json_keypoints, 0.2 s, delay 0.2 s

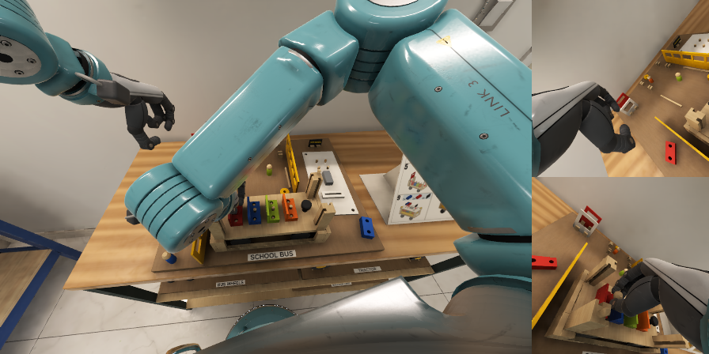R 372 -14 138, 3 -8 -100, 88 -47 7, 7, tips 15 35 124, 23 58 125, 6 56 125. L 498 97 254, 0 1 -100, -91 41 1, 18, tips 17 -24 106, 17 -70 108, 6 -43 74. Base. Head -16 50. Camera 152 -22 483, 62 -18 -77, -28 -96 0
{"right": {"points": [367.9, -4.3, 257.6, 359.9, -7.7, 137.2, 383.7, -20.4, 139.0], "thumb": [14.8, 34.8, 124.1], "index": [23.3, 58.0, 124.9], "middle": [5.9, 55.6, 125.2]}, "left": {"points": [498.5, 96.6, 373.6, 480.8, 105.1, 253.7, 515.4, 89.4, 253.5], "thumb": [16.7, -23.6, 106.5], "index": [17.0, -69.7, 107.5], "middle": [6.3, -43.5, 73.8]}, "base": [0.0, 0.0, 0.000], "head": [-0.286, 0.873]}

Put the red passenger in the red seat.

{"right": {"points": [367.8, -4.2, 252.0, 362.9, -9.1, 131.8, 380.5, -18.5, 133.1], "thumb": [14.6, 43.1, 121.9], "index": [22.4, 53.5, 123.4], "middle": [5.7, 50.6, 122.9]}, "left": {"points": [498.7, 96.5, 373.4, 480.9, 105.0, 253.5, 515.5, 89.3, 253.3], "thumb": [16.4, -23.9, 106.6], "index": [16.8, -69.6, 107.5], "middle": [6.3, -43.5, 73.9]}, "head": [-0.283, 0.872]}
